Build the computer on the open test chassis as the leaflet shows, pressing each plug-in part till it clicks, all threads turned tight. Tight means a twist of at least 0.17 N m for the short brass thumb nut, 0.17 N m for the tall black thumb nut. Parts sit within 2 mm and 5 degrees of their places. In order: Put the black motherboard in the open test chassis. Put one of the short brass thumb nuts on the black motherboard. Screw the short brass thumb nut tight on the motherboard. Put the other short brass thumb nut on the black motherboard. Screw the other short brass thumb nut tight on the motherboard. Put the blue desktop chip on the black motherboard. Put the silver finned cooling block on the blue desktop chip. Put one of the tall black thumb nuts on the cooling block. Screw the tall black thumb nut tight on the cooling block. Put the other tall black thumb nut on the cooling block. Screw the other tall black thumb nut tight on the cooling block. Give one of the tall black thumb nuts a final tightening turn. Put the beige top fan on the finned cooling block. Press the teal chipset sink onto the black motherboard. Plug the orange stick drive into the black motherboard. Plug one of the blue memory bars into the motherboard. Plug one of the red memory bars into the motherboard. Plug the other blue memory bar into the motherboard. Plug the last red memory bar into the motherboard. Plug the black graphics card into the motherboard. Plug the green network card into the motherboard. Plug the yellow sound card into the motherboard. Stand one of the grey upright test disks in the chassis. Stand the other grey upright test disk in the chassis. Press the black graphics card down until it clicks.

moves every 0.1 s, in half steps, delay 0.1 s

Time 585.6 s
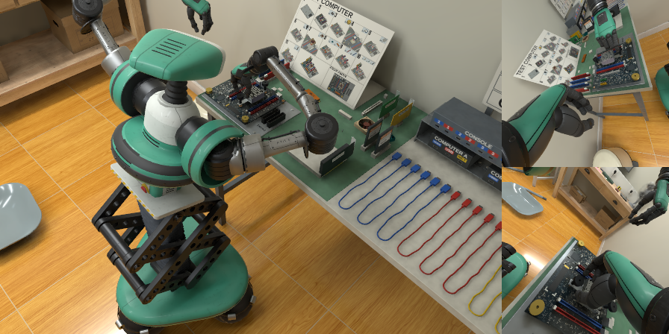C547 R488752580501600500411501545020t514523624i515571625m506543574r490540566l479539560e544723498 L448728646501600499406501534013t515467625i524439626m507439626r490459566l479461559e363683605

R497500503499376503500e458512599
R497500503498378501500
R494504500498384501500e445474591
R489512498496392501500t501502500e445454574
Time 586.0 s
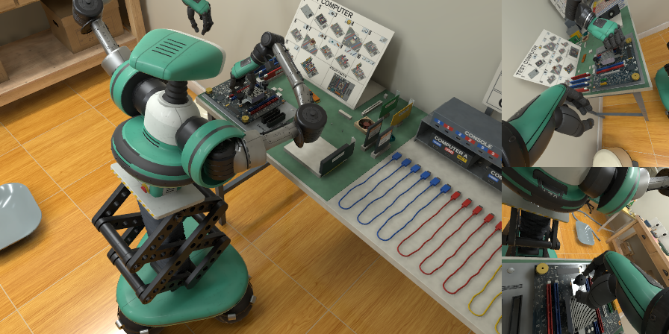C547 R487752581500600501407500463020t514523624i515571625m506543574r490540566l479539560e535724517 L448728646501600499406501534013t515467625i524439626m507439626r490459566l479461559e363683605

R490514497497420499500t501505500i500496500e457458550
R495514498499452498500e473474530
R499510498499478498500t500505500i500496500e488488513
Rt500504500i500496500e495492504
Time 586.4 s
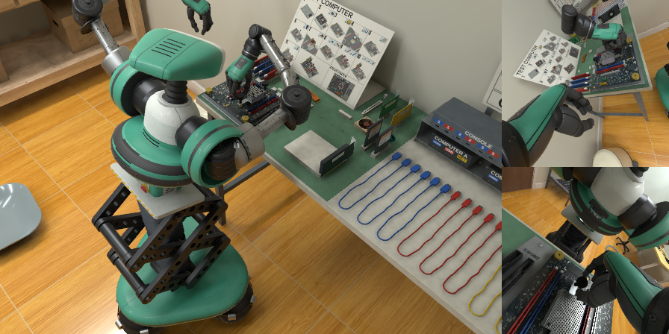C547 R486755580500600500430499429013t515527624i516568625m506543574r490540566l479539560e529718524 L448728646501600499406501534013t515467625i524439626m507439626r490459566l479461559e363683605

Rt500504500i500496500
R500498500500500500500t500504500i500496500
Rt500504500i499500500
R500500500500504500500t500501499i500497499
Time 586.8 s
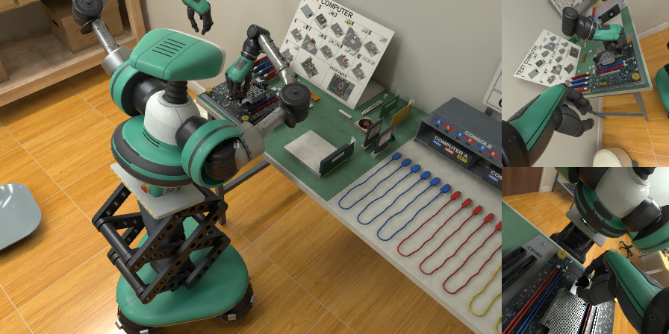C547 R486755580500600499430499428009t515531625i515566626m506543574r490540566l479539560e528717524 L448728646501600499406501534013t515467625i524439626m507439626r490459566l479461559e363683605

R503500501500538500500t500507498i501491498m500500499r500500499l500500499
R505500502500582500500t501513495i502484495m500500497r500500497l501500497e545502443
R506498500500610500500t501516495i502482494
R506498500500618500500t501514496i502481494m500500497r500500497l501501497e558492403
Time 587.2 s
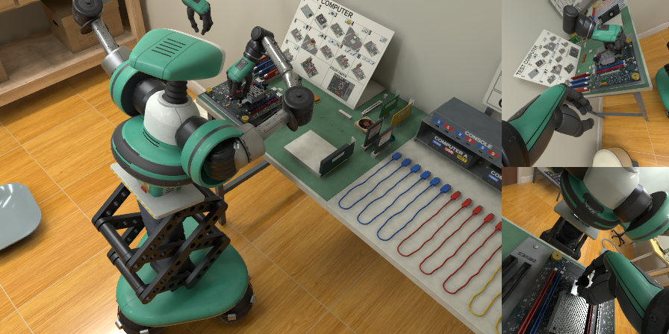C547 R487755580500600499409500458006t515534623i515566626m506544572r490540564l479539558e535718515 L448728646501600499406501534013t515467625i524439626m507439626r490459566l479461559e363683605

R506498500500620500500i503482494m500500497r500500497l501500497e550480396
R504498500502620499500t501512496m500500497r500500497
R504496499503618501500m500500497r500500497l500500498e525456401
R504496499503616501500m500500497r500500497l500500498
